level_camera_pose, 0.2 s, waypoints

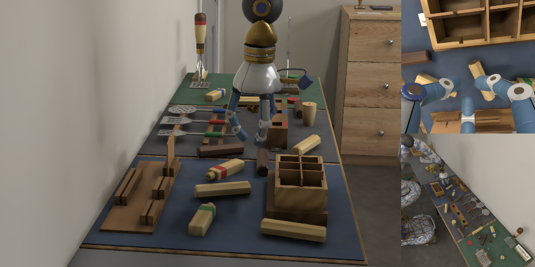R 105 389 1162, -3 100 3, -68 0 -73, 22, tips 0 -19 147, 16 9 147, -17 10 147. Base. Camera 512, 0 32 95, 100 0 0
R526597541497600503432500427022t500500500i500500500m500500500 B500500500

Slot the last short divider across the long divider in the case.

R512597547498600502413499451022
